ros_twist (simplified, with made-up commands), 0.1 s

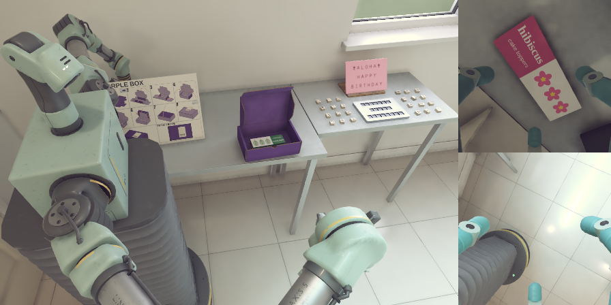R 529 -347 1123, 24 29 -93, -12 -94 -33, 110, tips 0 -63 146, 55 32 147, -55 32 147. L 59 713 853, 0 1 -100, 17 99 0, 99, tips 0 58 147, 50 -29 147, -50 -29 147. Base. Camera 266 -564 1724, 16 68 -72, 97 -24 -2

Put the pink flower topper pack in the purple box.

right_twist: {linear: {x: 0.000, y: 0.000, z: 0.000}, angular: {x: 0.00, y: 0.00, z: 0.00}}
right_gripper: {position: 0.110}
right_thumb: {thumb_x: 0.000, thumb_y: 0.000, thumb_z: 0.000}
right_index: {index_x: 0.000, index_y: 0.000, index_z: 0.000}
right_middle: {middle_x: 0.000, middle_y: 0.000, middle_z: 0.000}
left_twist: {linear: {x: 0.001, y: -0.004, z: -0.089}, angular: {x: 0.00, y: 0.00, z: 0.00}}
left_gripper: {position: 0.086}
left_thumb: {thumb_x: 0.000, thumb_y: 0.000, thumb_z: 0.000}
left_index: {index_x: 0.000, index_y: 0.000, index_z: 0.000}
left_middle: {middle_x: 0.000, middle_y: 0.000, middle_z: 0.000}
cmd_vel: {linear: {x: 0.000, y: 0.000}, angular: {z: 0.00}}
